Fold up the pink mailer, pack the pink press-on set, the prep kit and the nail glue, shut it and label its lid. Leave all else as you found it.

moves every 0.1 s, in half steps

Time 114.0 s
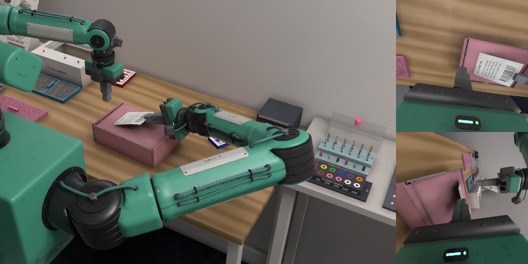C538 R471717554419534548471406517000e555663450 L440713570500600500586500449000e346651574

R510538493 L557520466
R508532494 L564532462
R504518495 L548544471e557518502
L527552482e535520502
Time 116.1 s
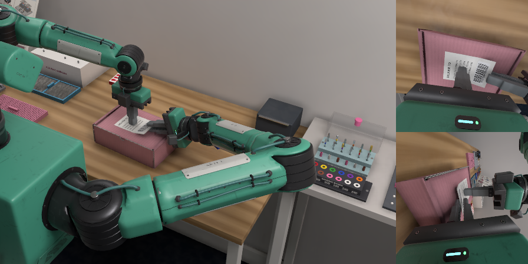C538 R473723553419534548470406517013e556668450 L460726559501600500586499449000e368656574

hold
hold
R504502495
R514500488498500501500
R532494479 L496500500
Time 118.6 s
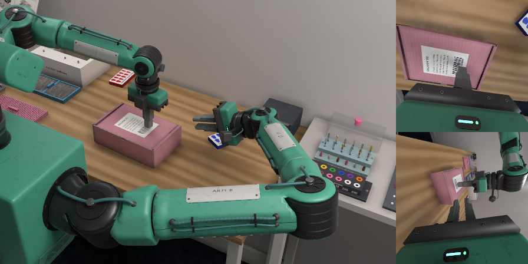C538 R507703532419534548471406518014e560663416 L472722551500600500586500449000e381654570

L497498499
hold
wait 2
R496496497
hold
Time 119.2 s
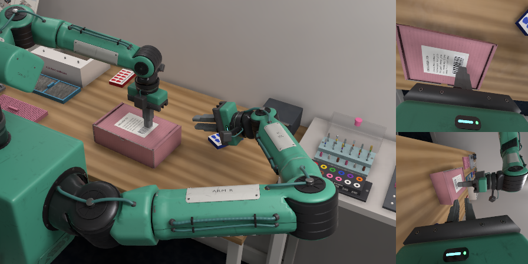C538 R507703532419534548471406518014e559663415 L472722551500600500586500449000e381654570

hold
hold
R499498498500500500540 L495470503500500500540
R501496497500500500540 L488444506500500500540
R502492495502500499540 L464436517500500500540
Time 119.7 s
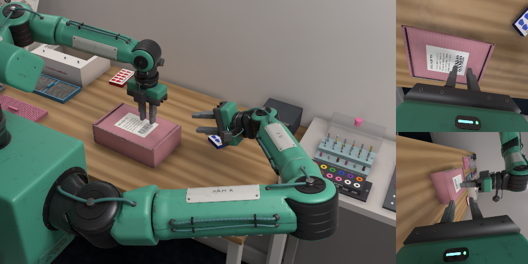C538 R507703532419534548471406518046e559663415 L471716552500600500586500449034e380652570

R502492495502500499524 L436444529500500500536
R503492496 L418460542e419482513
R505492497 L409474547e413492514
R506492495 L409480545e409498511
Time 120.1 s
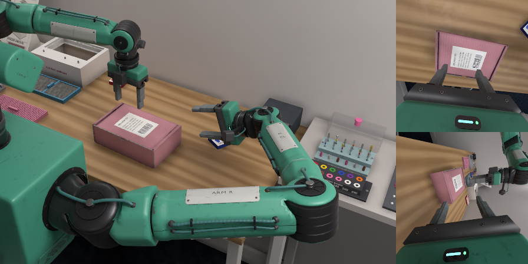C538 R509701531419534548471406517070e559663414 L455707561500600500586500449070e362648573

R505492493 L409482545e413500507
R503492494 L409482545e413504502
R503492496 L409480545e414506500
R503492496 L409480547e414506495
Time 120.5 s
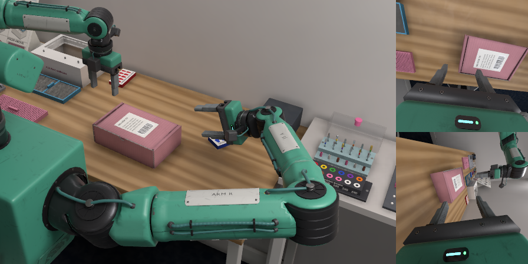C538 R510700530419534548471406517070e559663412 L436703571500600500586500449070e342648573

R503494496 L413482545e421506491
R503496496 L426486536
R501496497 L446488526
R501496497 L471492513
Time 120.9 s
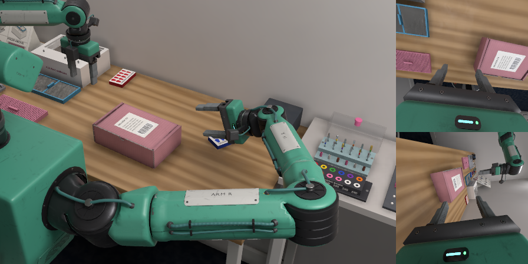C538 R511699530419534548471406517070e559663412 L420700579500600500586500449070e327650571

hold
hold
hold
R497498499
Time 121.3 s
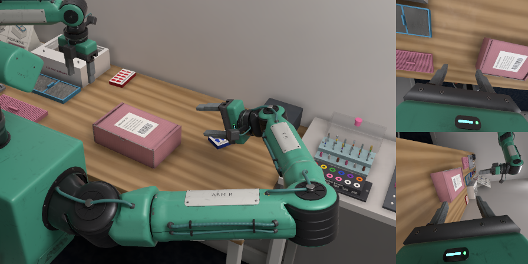C538 R511699530419534548471406517070e559663412 L419700580500600500586500449070e326650571

hold
hold
hold
hold
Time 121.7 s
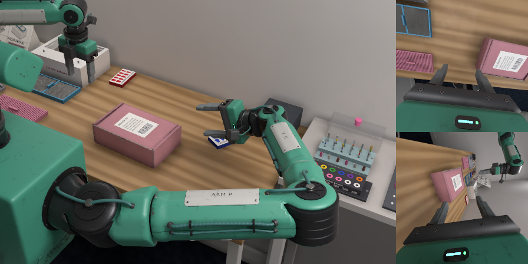C538 R511699530419534548471406517070e559663412 L419700580500600500586500449070e326650571

hold
hold
hold
hold
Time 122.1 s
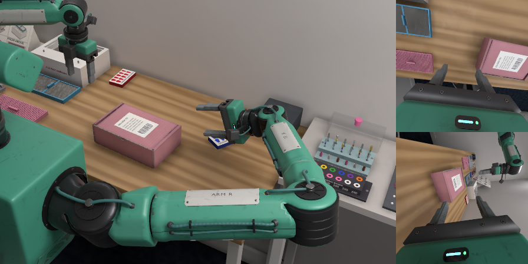C538 R511699530419534548471406517070e559663412 L419700580500600500586500449070e326650571

done
